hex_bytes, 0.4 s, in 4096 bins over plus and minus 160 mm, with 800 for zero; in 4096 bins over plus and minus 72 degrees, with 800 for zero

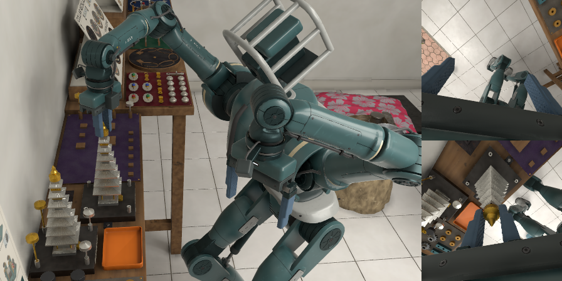R -240 670 1050, 0 100 0, 45 0 89, 24. L 119 585 679, -1 100 -3, -74 2 67, 110. Base. Camera 923, 3 55 84, 100 -6 0

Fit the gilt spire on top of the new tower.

7F67F68018017FDCEBFFF800800800800800800000800800800
